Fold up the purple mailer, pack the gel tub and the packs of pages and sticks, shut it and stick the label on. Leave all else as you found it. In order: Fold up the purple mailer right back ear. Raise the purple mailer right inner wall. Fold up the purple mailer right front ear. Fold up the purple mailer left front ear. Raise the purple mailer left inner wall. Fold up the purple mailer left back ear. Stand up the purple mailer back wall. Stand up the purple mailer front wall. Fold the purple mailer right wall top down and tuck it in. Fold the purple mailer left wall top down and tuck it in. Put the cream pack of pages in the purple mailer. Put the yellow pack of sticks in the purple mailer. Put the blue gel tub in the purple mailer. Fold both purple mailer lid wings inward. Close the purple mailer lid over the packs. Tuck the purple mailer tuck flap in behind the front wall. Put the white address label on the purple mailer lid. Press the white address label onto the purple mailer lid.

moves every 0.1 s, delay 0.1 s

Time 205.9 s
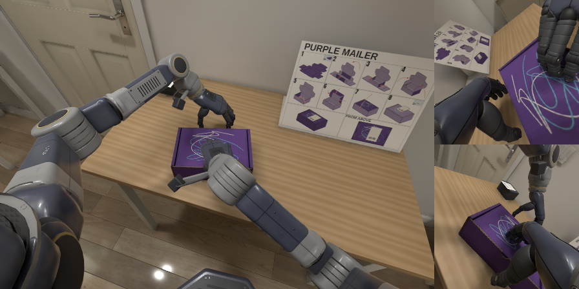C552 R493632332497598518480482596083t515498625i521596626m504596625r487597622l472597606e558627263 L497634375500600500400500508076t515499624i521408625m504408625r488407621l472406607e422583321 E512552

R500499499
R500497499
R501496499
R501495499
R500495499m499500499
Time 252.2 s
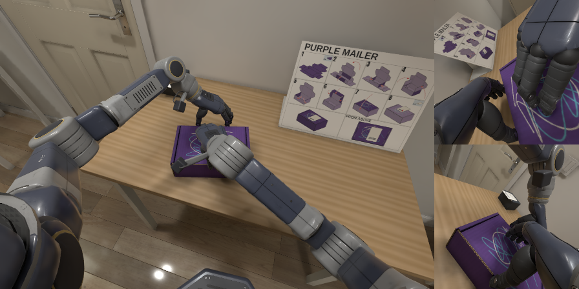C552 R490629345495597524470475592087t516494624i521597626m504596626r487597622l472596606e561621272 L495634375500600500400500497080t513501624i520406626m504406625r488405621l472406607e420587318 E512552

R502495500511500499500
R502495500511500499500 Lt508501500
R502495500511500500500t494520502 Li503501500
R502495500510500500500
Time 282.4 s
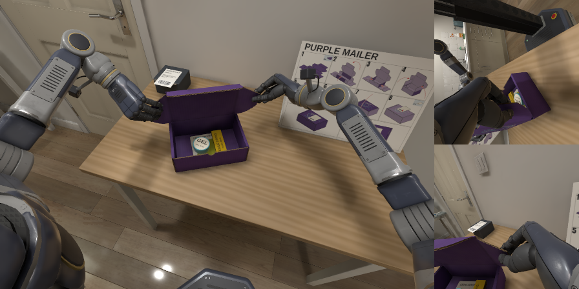C552 R529608381420559514506485599000t516537625i522550626m504551625r487546621l472549609e595601275 L452612364553577536460486590000t514461624i519448626m503450626r487451621l472451609e395583301 E512552

R498501486499518503500 L506501490501487498500
R497501486499518503500 L507501490500488498500
R496500487500519503500 L507500491500488498500
R496500489500518503500 L508500492501487498500
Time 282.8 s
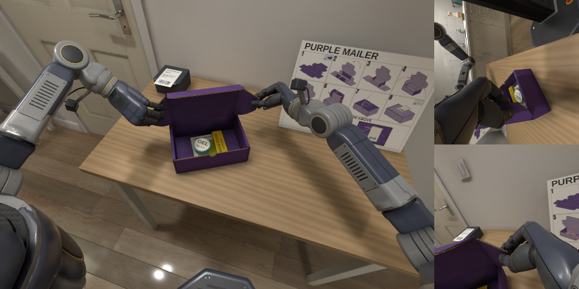C552 R528609376426556538537487592000t516537625i522550626m504551625r487546621l472549609e592611266 L454612361547575547441487580000t514461624i519448626m503450626r487451621l472451609e391590291 E512552

R495501490499518503500 L509500493501486497500
R495501490499518503500 L510501493500484497500e498513481
R494501490499517503500t503516494i499491497 L510501493501483497500e498512481
R493502490499517503500 L510500494501483497500e499512482
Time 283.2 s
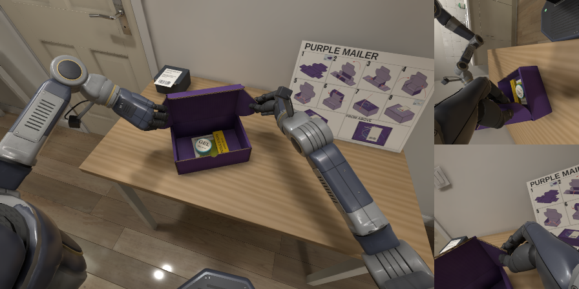C552 R527609372436553556561489579000t516537625i522550626m504551625r487546621l472549609e579622262 L457613359537573557424489564000t514461624i519448626m503450626r487451621l472451609e389596283 E512552

R492502491499517503500 L510500495501483497500i501514494r501500500
R491501492500517503500 L511500496501482497500
R491501492500517502500 L511500496501482497500
R491502492500517503500 L511500496502484498500i499511495r500501500
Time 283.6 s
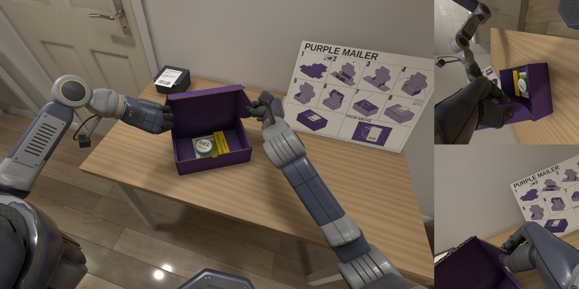C552 R524610369450550571579493561000t516537624i522551626m504551625r487546621l472549609e570625263 L461614358523571567409492541000t515462624i522448626m504450626r488451621l472451609e390602275 E512552

R491502492501516503500 L511500496503485498500e503508490
R492503492502514503500 L510502496504486498500
R493503492503512503500 L509502496505488498500
R494504493503511503500 L508502496505490499500
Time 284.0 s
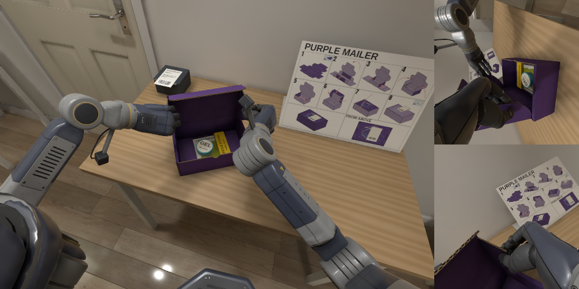C552 R521610367464547581590495543000t516537624i522551626m504551625r487545621l472549609e564625266 L464614357511568573402494521000t516462624i523448626m504450626r488452621l472451609e391605271 E512552

R495504494504509503500 L506502496504493500500
R496502496502505502500 L504501497503496500500
hold
hold
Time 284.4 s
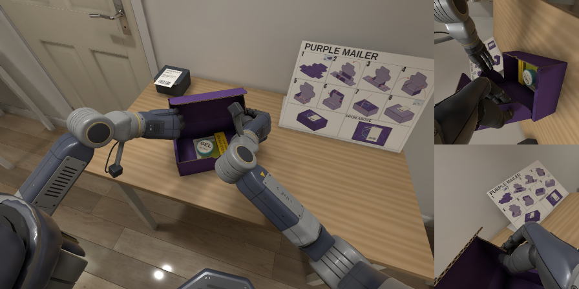C552 R520611365473542587595497530000t517538624i522551626m504551625r488545621l472549609e560625267 L466615356503563578401494509000t516462624i523448626m504450626r488451621l472451609e394610267 E512552

hold
R502500499500498499500t501508497i499495498m500499499
R504499500500496499500t499500500i500501500m500499500
R504499500500495499500t500499500m500502500r500502500l500502500
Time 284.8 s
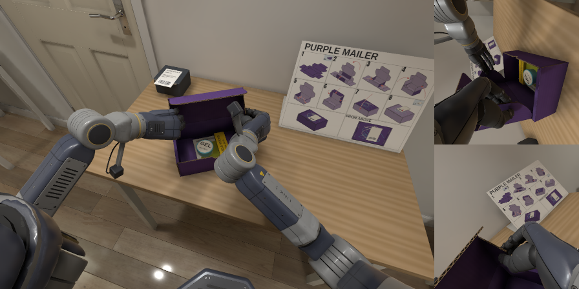C552 R520611365473542586595497531000t517537624i522551626m504551625r488545621l472549609e561625267 L466615356503563578401494509000t516461624i523448626m504450626r488451621l472451609e395610267 E512552

R504499499501495499500t500498500i500503501m500504500r500504500l500503500
R503499499501495499500t501498499i500505501m500505500r500505500l500504500
R503499500500496499500t500494499i500513500m500509500r500511501l499513501 Lr500502499
R502499499500498499500t499486500i501523498m500516501r499520501l500519500
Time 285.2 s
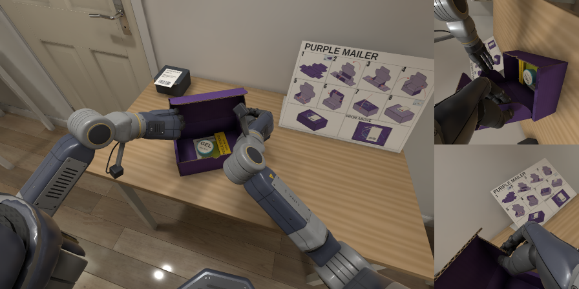C552 R521611366467542584592495538004t516534625i522552626m504554624r488548620l472552609e563626263 L466615356503563578401494509000t516461624i523448626m504450626r488451621l472451609e395610267 E512552

Rt499485500i499522497r500522501l499519500
Rt499491500i499513499m500512500l501512500
Ri499503501m500507500r500508500l501507500
hold
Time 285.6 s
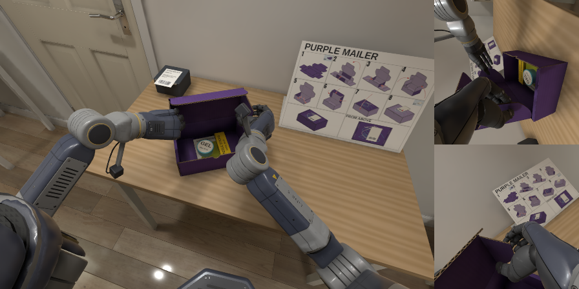C552 R521611366466543584592494540039t515519624i521576625m504570625r487571622l472574610e563626263 L466615356503563578401494509000t516461624i523448626m504450626r487452621l472451609e395610267 E512552

hold
R507495490t500501500i500499500e505501494
R512491482500499500500
R515491484500494500500
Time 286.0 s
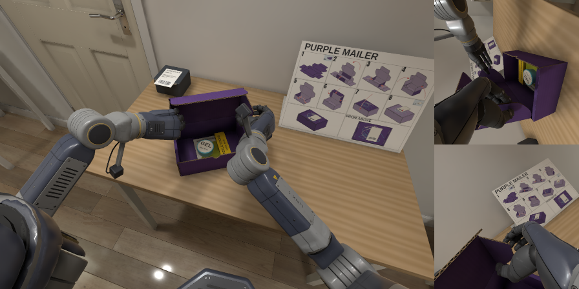C552 R522611364466543584592494540041t515519624i521575626m504574625r487574622l473577610e564627262 L466615356503563578401494509000t516461624i523448626m504450626r487452621l472451609e395610267 E512552

R516493490500488499500
R515496497501485498500
R514498501502483498500
R513499503501482498500
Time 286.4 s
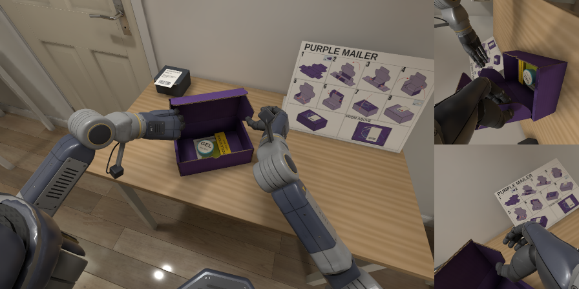C552 R528608360454543578584493553040t515520624i521575626m504574625r487575622l473577610e567630251 L466615356503563578401494509000t516462624i523448626m504450626r487452621l472451609e395610267 E512552

R513499503501482498500
R512498504502482498500e525494497 Lt498483493i497512495r501503499
R511499505502482498500
R508500506501482498500
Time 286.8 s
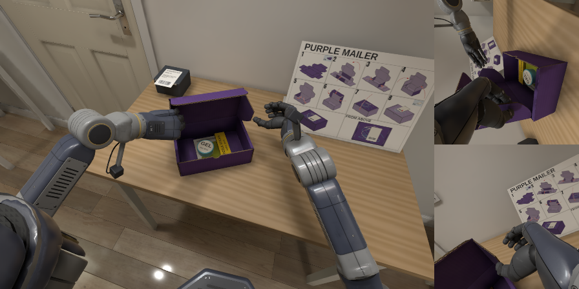C552 R532608361436543564567489574040t515520624i521574626m504574625r487575622l473577610e574629247 L466615356503563578401494509000t516461624i522448626m504450626r488452621l472451609e395610267 E512552

R505500507501482498500
R502500507501482498500 Li500513495m501504498
R499500508500482499500
R497501510500482499500
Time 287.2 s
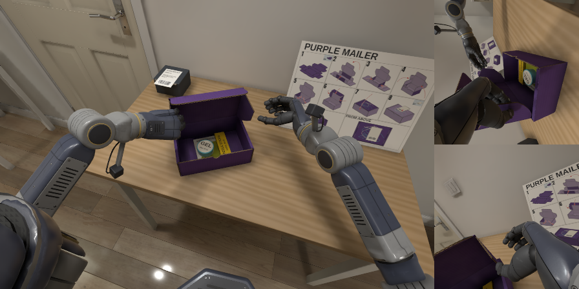C552 R534608364423545545544486589040t515520624i521575626m504574625r487575622l473577610e591620251 L466615356503563578401494509000t515461624i521448626m504450626r488452621l472451609e394610267 E512552

R497501512500483498500e526463525
R496500513501483498500e507478525
R493500512501482498500
R492499512501482498500
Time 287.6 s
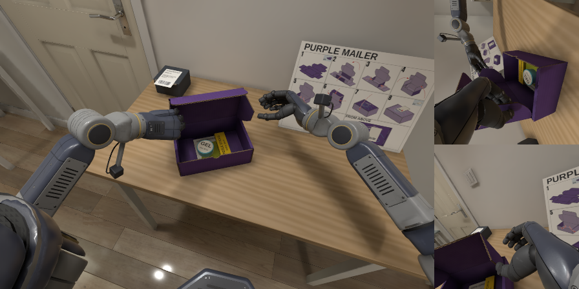C552 R533609369415547524519485597040t515520624i521575626m504574625r487575622l473577610e602606261 L466615356503563578401494509000t516462624i523449626m504450626r488452621l472451609e394610267 E512552

R492499511502482498500
R492500511502482498500
R492500512501482498500
R491500511501482498500
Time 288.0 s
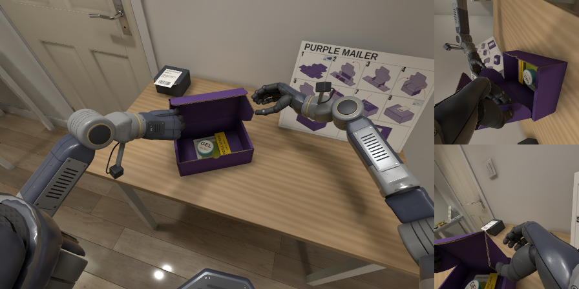C552 R529609373413549501491483598040t515520624i521575626m504574625r487575622l473577610e596602273 L466615356503563578401494509000t516462624i523449626m504450626r488452621l472451609e394610267 E512552

R490499509501484499500
R488499504501489499500
R486500498501493499500
R485501493
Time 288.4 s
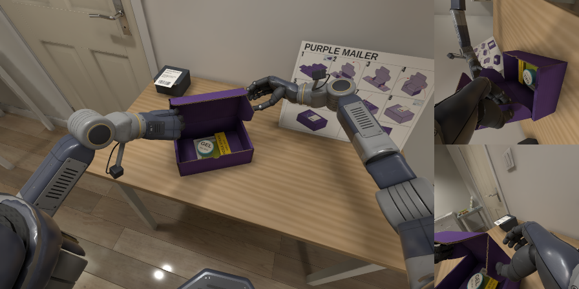C552 R525609377416551481468482593040t515520624i521575626m504574625r487575622l473577610e587595286 L466615356503563578401494509000t516462624i523449626m504450626r488452621l472451609e394610267 E512552

R486501492e501503498
R492500494
Rt500499500
hold
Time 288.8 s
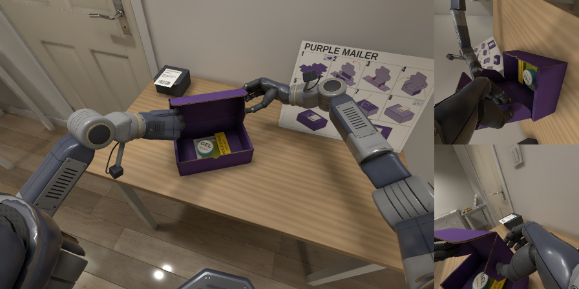C552 R519609375417551479466482592040t515520624i521575626m504575625r487575622l473577610e587595286 L466615356503563578401494509000t516462624i523449626m504450626r488452621l472451609e394610267 E512552

R500500498
L501500499500499500500t499482493r500503498
R501501496502500501500 L503502497503496500500
R501502495504500502500 L505504495506493500500
R502502494505500503500 L504504495507494500500
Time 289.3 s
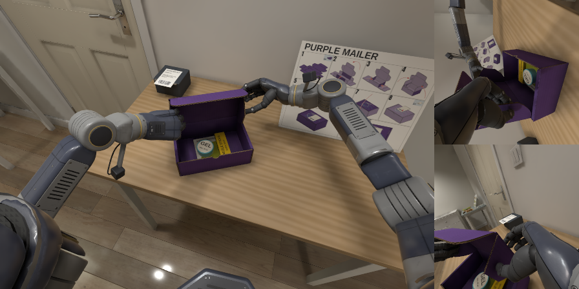C552 R519610374416551480466480592041t515518624i521575626m504575625r487575622l473577610e587597284 L467616355500560580400494505000t516462624i523449626m504450626r487452621l472451609e397614264 E512552

R502501494506499503500t501501501 L503504495507498501500
R501502494505499503500 L501504495506500501500
R501502494504500503500t501501500 L501504495505500501500
R501501496503500502500t501501500 L501502497503500501500
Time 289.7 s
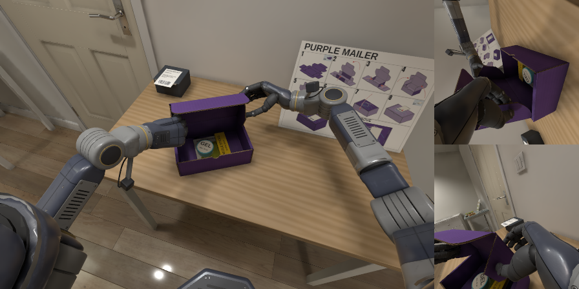C552 R520611372414549483466472590041t515519625i521575626m504575625r487575622l473577610e587602282 L467617354497552585400493500000t516462624i523449626m504450626r487452621l472451609e401618256 E512552

hold
Rt501501500
hold
hold
Rt501501499
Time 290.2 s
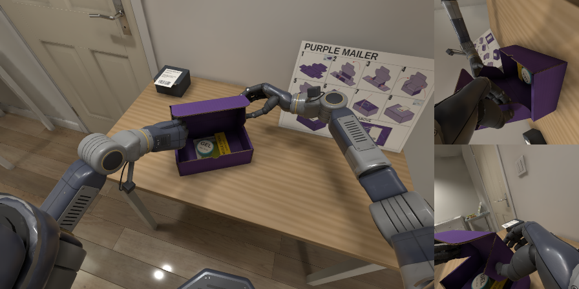C552 R520611372414548484466469589040t515519625i521575626m504575625r487575622l473577610e586602282 L468618354496551586400492500000t516462624i523449626m504450626r487452621l472451609e401618256 E512552

R499500498
hold
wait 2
R502499499 L500499499501501500500t499491497i498507497m500502499r501502499
R504499499 L499499498501502501500t500501500i500501500m500501500r500501500
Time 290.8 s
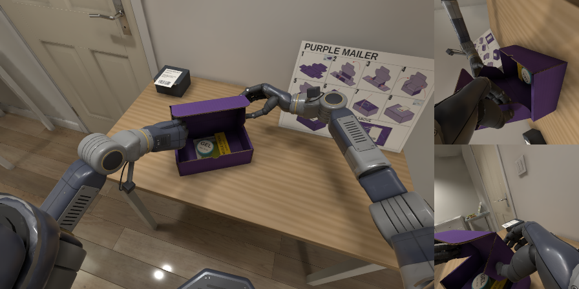C552 R520611371414548484466470589040t515520624i521575626m504575625r487575622l473577610e586602281 L468618354496551586400492500000t516462624i523449626m504450626r487452621l472451609e401618256 E512552

R503499499500501500500t500500501 Lt500501500i500498500m500498500r500498500l500498500
Lt500502500i501497500m500497500r500497500l500497500
L501497495t500503500i501495500m500496500r500496500l499495500
L501494491t499507500i500490500m500489500r500492500l499489500
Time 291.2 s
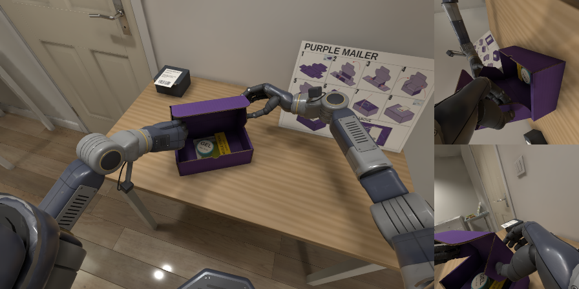C552 R521611372414548484467470589040t515520625i521575626m504575625r487575622l473577610e587602281 L467617354497550586400491502003t516465624i523446626m504448626r488450621l472449609e400617256 E512552

L501492486t499511500i499486500m500485500r500488500l499486501
L500492484i498490500
Rt500500499 L500490483t500503500m500494500r500490501l500491500
L501490483t500499500l501495500
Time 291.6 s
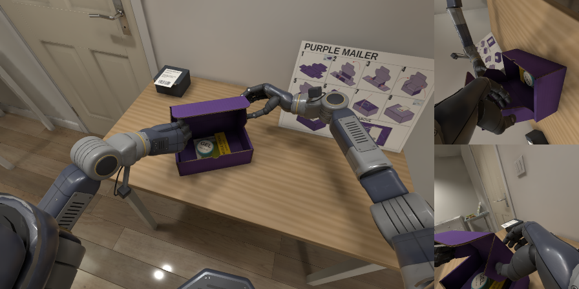C552 R521611372414548484467470589040t515519625i521575626m504575625r487575622l473577610e587602281 L467615349497550587400492502026t515475624i522433626m504434626r487439621l471435610e400617253 E512552

L501494489
L500498496l501499500
Lr500499500
hold
hold
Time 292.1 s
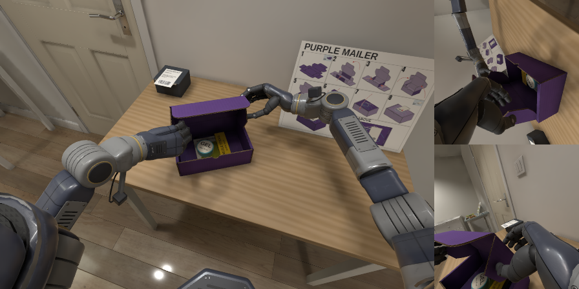C552 R521611372414548484467470589041t515519624i521575626m504575625r487575622l473577610e587602281 L468612344497550586400492502026t515474624i521433626m504432626r487432622l473430609e399616250 E512552

hold
L491497492495500499500t500508500i500492500m500493500r500492500l500492500
L482495486490500497500t500516500i500484500m500485500r500485500l500484500
Rt500501501 L474494489489499495500t500523500i500478500m500478500r500479500l499478498
L471494496489497493500i500483500m500483500r500483500l500484498
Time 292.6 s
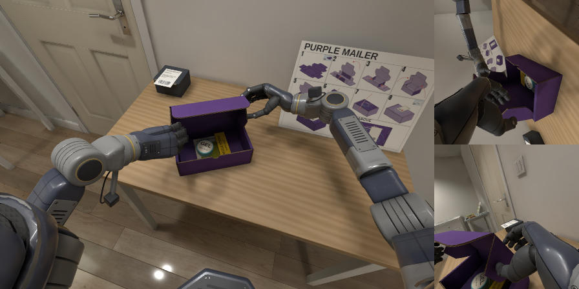C552 R521611372414548484467470589041t515519624i521575626m504575625r487575622l473577610e587602281 L462611341499558581400495503049t515485625i521421626m504421626r487421622l472418610e394611248 E512552

L477493503488495491500i500491499m500490499
L486492507489493489500
L492491508490492487500
L494491508490492487500
